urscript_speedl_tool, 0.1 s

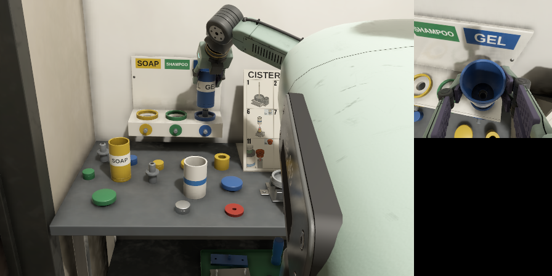R 10 279 1049, -15 71 69, 98 0 22, 52. Camera 518, 2 41 91, 100 -4 0

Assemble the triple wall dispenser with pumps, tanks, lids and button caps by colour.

speedl(in_tool([-0.014, 0.002, 0.015, 0.00, 0.00, 0.00]), a=5)
rq_move(170)
